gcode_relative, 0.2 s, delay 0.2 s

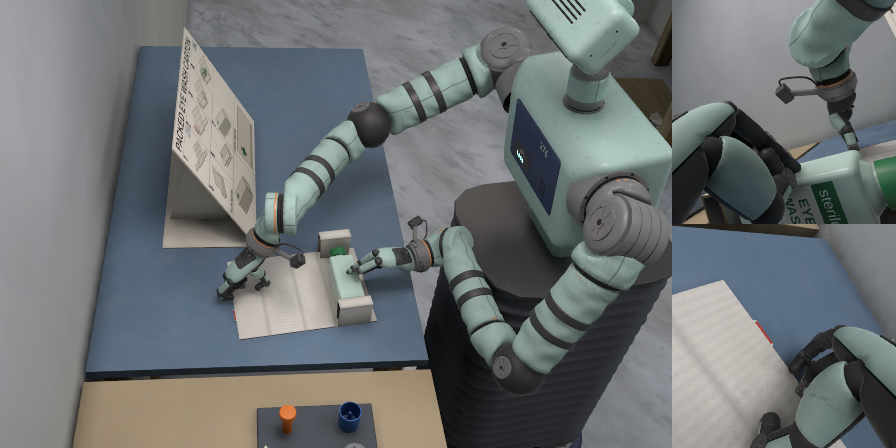R 629 -10 3, -13 -2 -99, 98 17 -13, 26, tips 13 14 90, 13 69 92, 5 36 62. L 421 9 55, 79 -15 -60, -60 -42 -68, 0, tips 17 -37 68, 14 -45 106, 5 -37 63. Base. Camera 744 925 1147, -21 -68 -71, -97 22 7

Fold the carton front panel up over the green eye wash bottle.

T1 G91 G1 X0.1 Y0.3 Z3.6 A0.0 B0.7 C-0.1 S23.8
T1 M100 (index) 0.9 -1.8 -1.2
T2 M100 (index) 0.6 1.7 -1.0
